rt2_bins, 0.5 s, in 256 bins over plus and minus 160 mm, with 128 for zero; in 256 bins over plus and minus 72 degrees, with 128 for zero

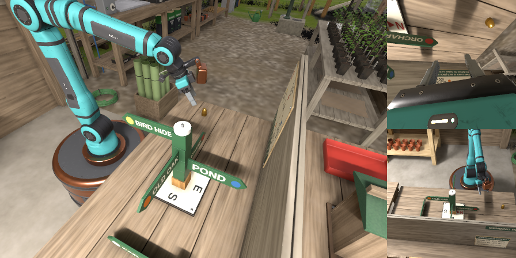R 557 269 242, 35 31 -88, -68 74 -1, 61. Camera 1012 -281 712, -46 57 -68, 75 66 5

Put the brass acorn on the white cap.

0 101 202 78 112 143 156 120
